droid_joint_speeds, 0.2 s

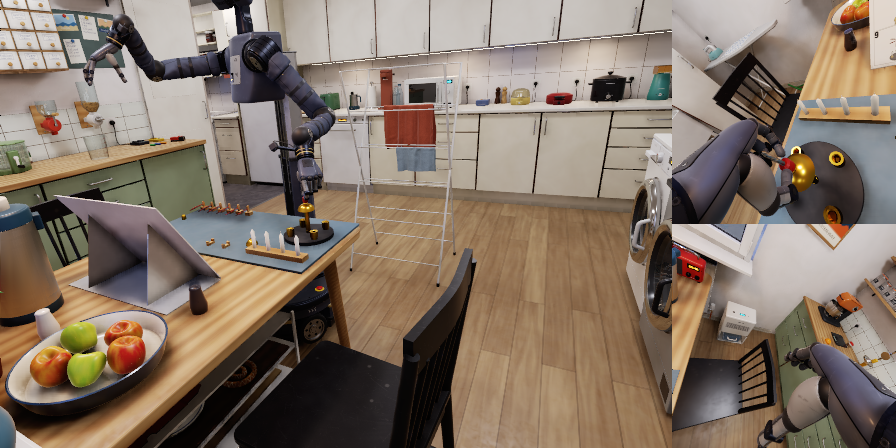R joints 85 19 -57 90 49 -103 55, 608 -59 1313, 0 0 -100, 100 0 0, 96, tips 15 -12 123, 21 106 124, 4 106 125, -13 107 122, -28 104 102. L joints -38 14 52 105 17 -54 38, 162 634 892, 6 1 -100, -30 -95 -2, 10, tips 18 -29 107, 19 -62 108, 6 -45 63, -10 -41 56, -22 -41 51. Torso joints 866. Base. Camera 718 1753 1270, -48 -80 -35, -84 53 -7

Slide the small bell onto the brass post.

[0.00, 0.00, 0.00, 0.00, 0.00, 0.01, 0.00, 0.00, 0.000, 0.000, 0.000, 0.000, 0.000, 0.000, 0.000, 0.000, 0.000, 0.000, 0.000, 0.000, 0.000, 0.000, 0.000, -0.04, 0.02, 0.04, 0.11, 0.04, -0.09, 0.01, 0.83, 0.000, 0.009, 0.004, -0.002, -0.020, 0.000, 0.000, 0.003, 0.028, 0.001, 0.010, 0.021, -0.003, 0.001, 0.012, 0.001, 0.000, 0.000, 0.00]
